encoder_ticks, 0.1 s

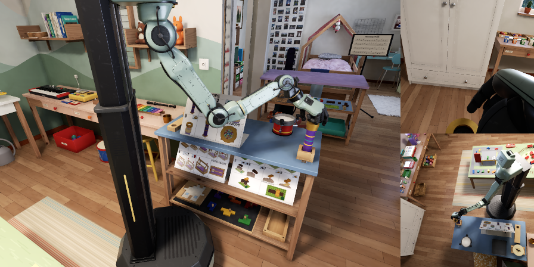R joints -2 27 92 -18 -76 61, 800 -9 219, 38 26 -89, 60 -80 2, 50, tips 19 9 149, 20 104 150, 8 52 89, -13 49 79. Torso joints 650. Base. Camera 109 -903 665, 12 88 -46, 99 -15 -2
2025,2360,3092,1846,1181,2747,50,19,9,149,20,104,150,8,52,89,-13,49,79,650,0,0,2048

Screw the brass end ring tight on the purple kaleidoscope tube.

2016,2404,3061,1829,1117,2667,50,19,9,149,20,104,150,8,53,88,-13,49,79,650,0,0,2048
